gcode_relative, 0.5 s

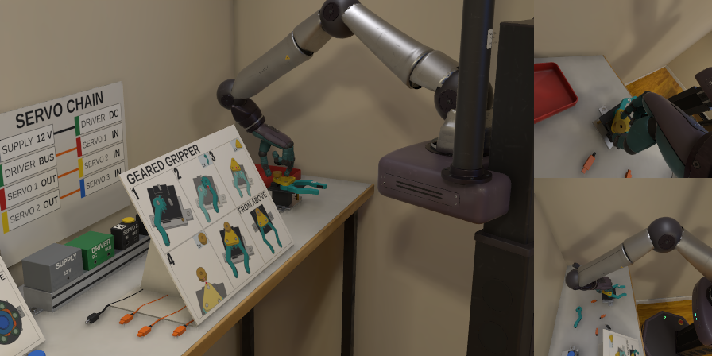R 586 32 86, 0 -1 -100, -65 -76 0, 18, tips 15 23 124, 15 70 125, 7 43 74, -10 40 66, -22 40 59. Base. Camera -795 1275 650, 72 -63 -30, -66 -75 -1

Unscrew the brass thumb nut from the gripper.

G91 G1 X-0.2 Y0.4 Z0.5 A0.0 B0.0 C-5.1 S18.7
